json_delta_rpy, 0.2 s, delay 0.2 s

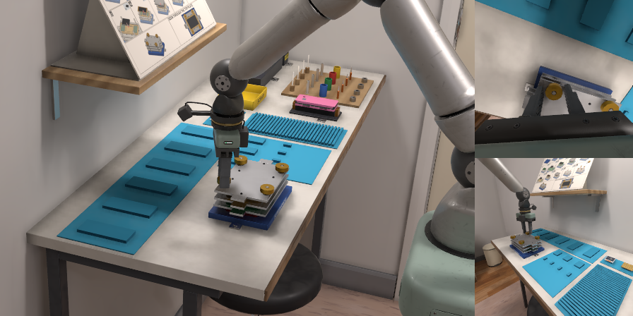R 548 -24 79, 0 0 -100, 41 -91 0, 36. Camera 67 1387 839, 28 -86 -43, -94 -33 5

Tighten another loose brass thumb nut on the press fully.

{"arm": {"rotation": {"roll": 0.0, "pitch": 0.0, "yaw": 0.3}, "grip": 0.16}}
